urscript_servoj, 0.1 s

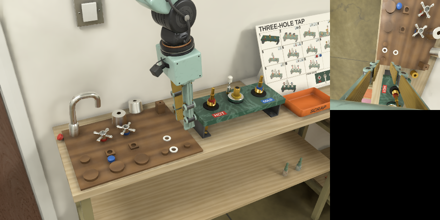R joints -9 57 79 -2 37 10, 993 147 114, 14 0 -99, 0 100 0, 41. Torso joints 212. Camera 588 -576 720, 35 74 -57, 91 -42 1
servoj([-0.1584, 0.9875, 1.3761, -0.0334, 0.6437, 0.1808])
rq_move(195)
set_torso([0.212])

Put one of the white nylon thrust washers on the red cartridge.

servoj([-0.1514, 1.0257, 1.3575, -0.0079, 0.7278, 0.1542])
